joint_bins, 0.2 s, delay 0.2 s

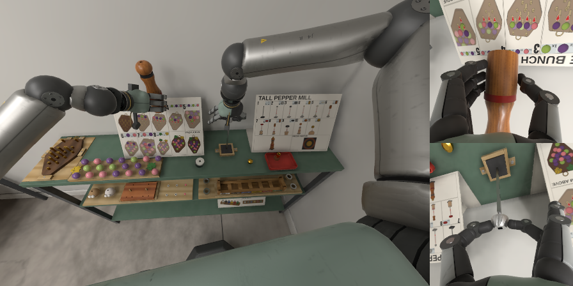R joints 120 29 -116 108 -73 -5 94, 606 -173 221, 42 -12 -90, 31 95 2, 23, tips 0 -23 129, 23 86 142, 0 17 131, -23 88 141. L joints 69 48 -53 112 -58 -30 13, 683 123 302, 75 -40 -53, 47 88 0, 52, tips 0 36 145, 23 -32 146, 0 -34 146, -23 -30 146. Torso joints 763. Base. Camera 133 -15 636, 64 -13 -76, -19 -98 0

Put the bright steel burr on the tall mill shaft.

125 127 127 128 130 125 129 16 128 128 128 128 128 128 128 128 128 128 128 128 128 128 128 128 128 128 128 74 128 128 128 128 128 128 128 128 128 128 128 128 128 128 128 128
